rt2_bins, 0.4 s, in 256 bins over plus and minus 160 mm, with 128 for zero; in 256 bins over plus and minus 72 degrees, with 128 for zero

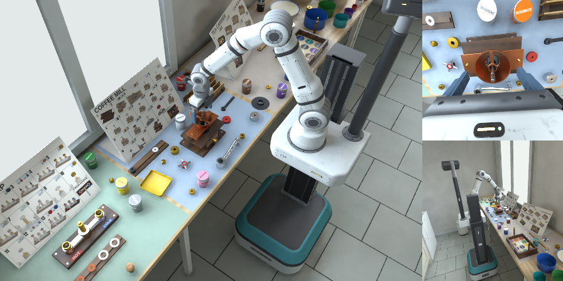R 226 -430 180, 0 1 -100, -100 0 0, 101. Base. Camera 1116 265 1410, -50 -36 -78, -59 81 0

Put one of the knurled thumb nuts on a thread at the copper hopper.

0 164 147 165 128 128 140 113 128 128 128
